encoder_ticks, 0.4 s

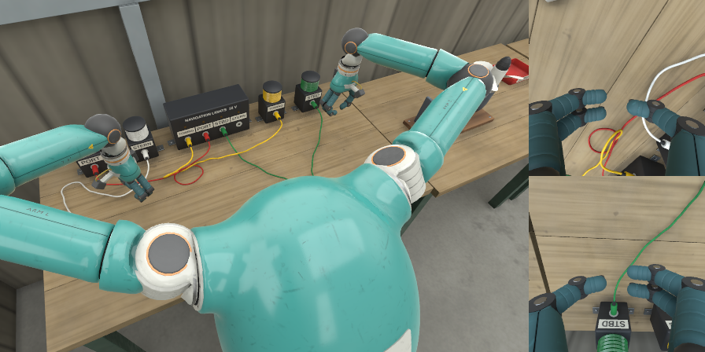R joints 86 97 -57 108 102 -89 -61, 457 -384 930, 0 1 -100, -10 100 1, 23, tips 0 -20 129, 12 19 131, -12 19 130. L joints 128 89 -108 123 -80 69 84, 429 275 889, 2 -2 -100, 88 48 1, 22, tips 0 20 130, 12 -19 131, -12 -20 131. Torso joints 406. Base. Camera -175 189 1614, 55 -28 -79, -42 -91 2
3032,3148,1402,3276,3204,1035,1356,23,0,-20,129,12,19,131,-12,19,130,3500,3062,818,3448,1143,2836,3003,22,0,20,130,12,-19,131,-12,-20,131,406,0,0,2048

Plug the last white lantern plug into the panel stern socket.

3032,3147,1402,3276,3204,1035,1356,23,0,-20,129,12,20,131,-12,19,131,3460,3193,842,3565,1106,2864,2536,22,0,20,130,12,-19,131,-12,-19,131,405,0,0,2048
